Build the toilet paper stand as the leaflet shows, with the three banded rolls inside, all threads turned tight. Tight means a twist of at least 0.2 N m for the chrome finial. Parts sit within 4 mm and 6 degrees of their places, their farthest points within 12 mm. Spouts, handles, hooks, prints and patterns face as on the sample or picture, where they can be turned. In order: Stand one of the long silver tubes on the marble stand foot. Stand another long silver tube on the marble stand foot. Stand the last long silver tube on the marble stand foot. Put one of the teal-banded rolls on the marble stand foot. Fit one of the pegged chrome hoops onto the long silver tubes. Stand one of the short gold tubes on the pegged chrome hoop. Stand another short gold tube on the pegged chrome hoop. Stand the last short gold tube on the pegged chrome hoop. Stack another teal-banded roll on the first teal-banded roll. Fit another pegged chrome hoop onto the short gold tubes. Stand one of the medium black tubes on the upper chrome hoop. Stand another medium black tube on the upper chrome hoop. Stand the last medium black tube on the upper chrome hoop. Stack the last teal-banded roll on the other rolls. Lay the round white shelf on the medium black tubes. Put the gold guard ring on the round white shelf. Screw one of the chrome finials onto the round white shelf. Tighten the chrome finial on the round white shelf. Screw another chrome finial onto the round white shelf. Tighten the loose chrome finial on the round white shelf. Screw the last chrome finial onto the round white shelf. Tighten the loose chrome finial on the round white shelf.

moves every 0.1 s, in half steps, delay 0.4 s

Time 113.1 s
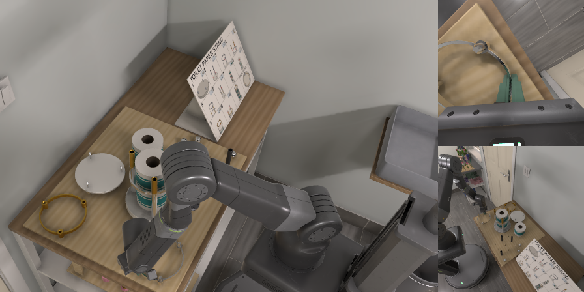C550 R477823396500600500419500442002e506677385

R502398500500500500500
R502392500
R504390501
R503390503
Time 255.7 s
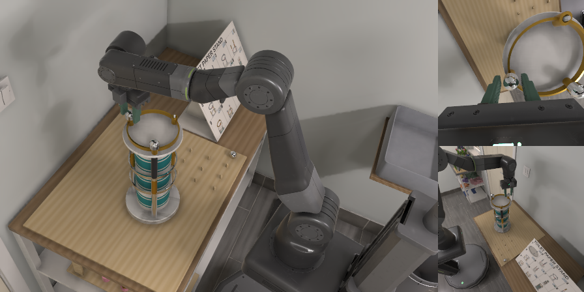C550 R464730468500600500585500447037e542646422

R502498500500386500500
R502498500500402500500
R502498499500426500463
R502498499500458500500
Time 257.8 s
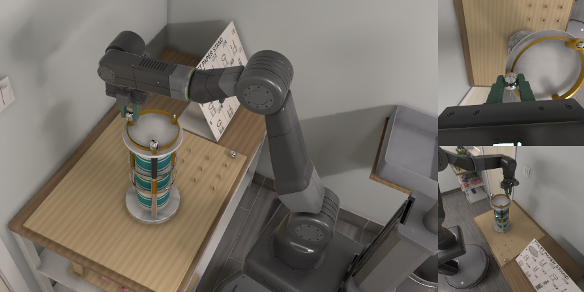C550 R464730468500600500596500472025e541646422

R502500500500618500500
R502500499500618502500
R502500499500616502500
R504498501500616500500
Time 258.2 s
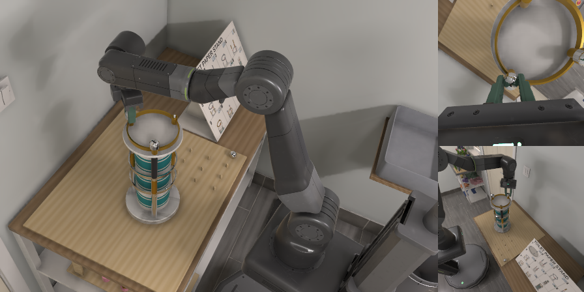C550 R464730468500600500528500404025e541646422

R504498501500616500500
R502500500500618500500
R502500499500618502500
R502500499500616502500
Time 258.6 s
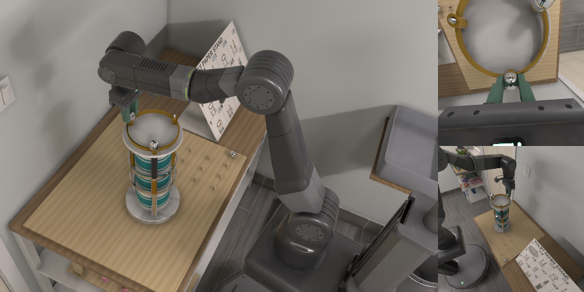C550 R464730468500600500443500418025e542646422

R502500500500616500500
R502500500498616500500
R504498501500618502500
R504498501500618502500
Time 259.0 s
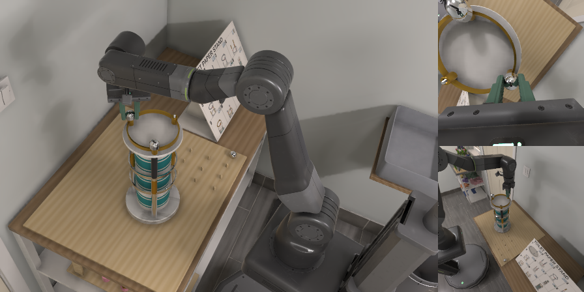C550 R464730468500600500400500492025e541646422

R502498499500616500500
R502498499500612500500
R502498499500598500500
R502498500500576500500
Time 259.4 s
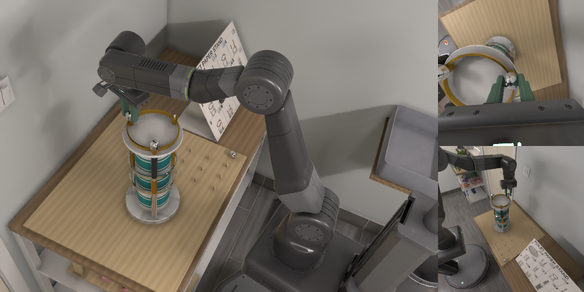C550 R464730468500600500424500564025e541646422

R502498500500542500500
hold
hold
R502498500500500500512
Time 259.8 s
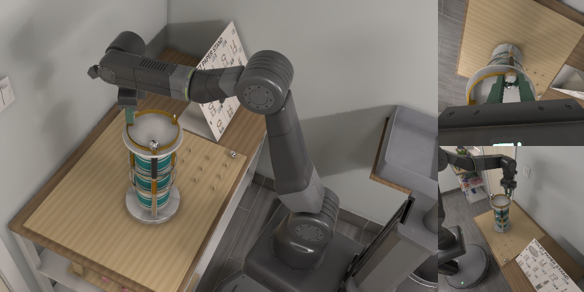C550 R464730468500600500495500600025e542646422

hold
hold
hold
hold
hold
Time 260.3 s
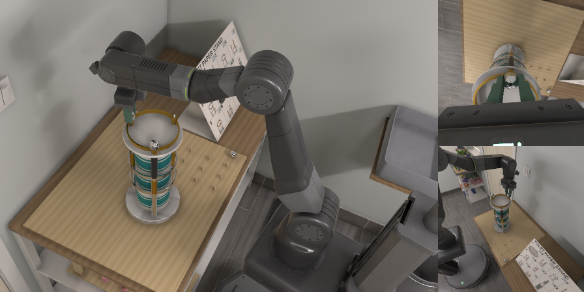C550 R464730468500600500514500599025e541646422

R502500499500494500500
R502500499500470500500
R502498499500442500500
R502498499500414500500
R502498499500394500500
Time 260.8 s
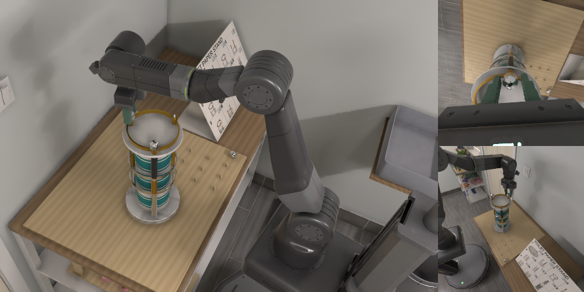C550 R464730468500600500514500599037e541646422

R502498499500384500500
R502498500500382500500
R502498500500384500500
R502500499500384500500
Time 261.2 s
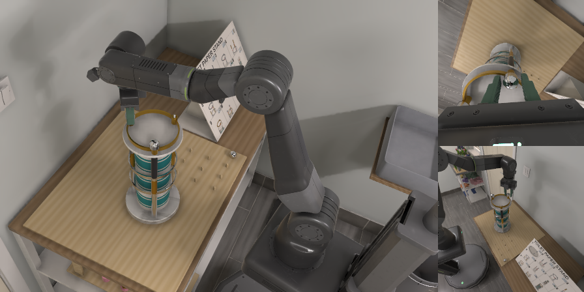C550 R464730468500600500473500596037e541647422

R502500499500384500500
R502498499500384500500
R504498501500384500500
R504498501500382500500
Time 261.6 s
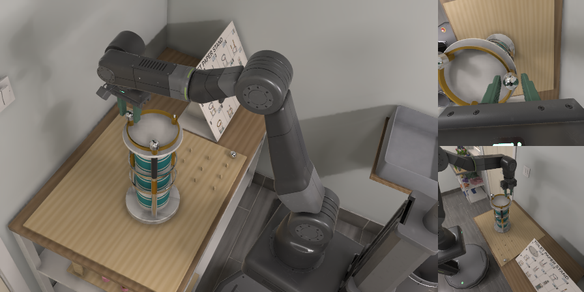C550 R464730468500600500413500550037e541647422

R502498500500382500500
R502498499500384500500
R502500499500384500500
R502498499502384500500
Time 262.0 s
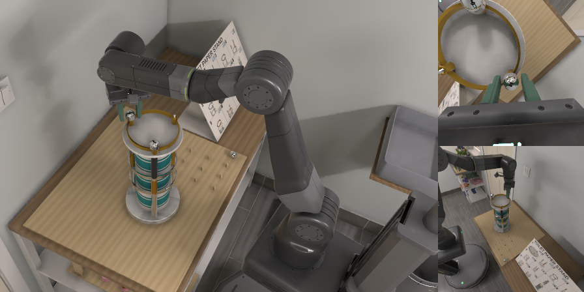C550 R464730468500600500406500465037e541646422

R502498499502384500500
R502498499500382500500
R502498500500382500500
R502500500500384500500
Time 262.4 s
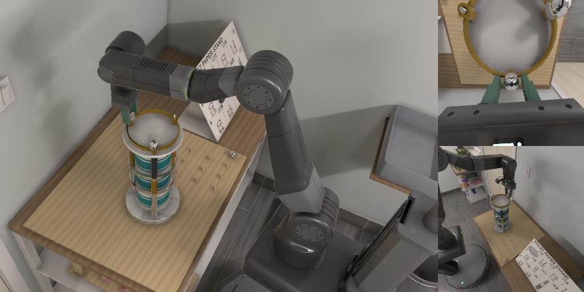C550 R465730468500600500468500405037e541646422

R502498500500384500500
R502498500500384500500
R502498499502384500500
R502500499502384500500
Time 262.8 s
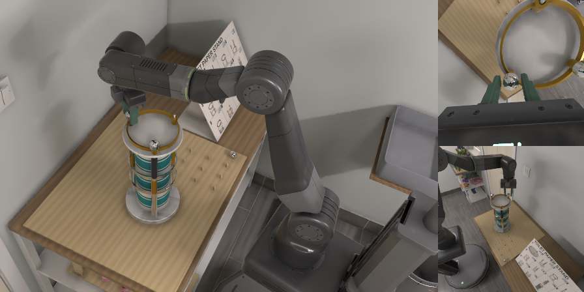C550 R464730468500600500563500422037e542646422

R502498499500382500500
R502498500500386500500
R502498500500404500500
R502498499500426500463
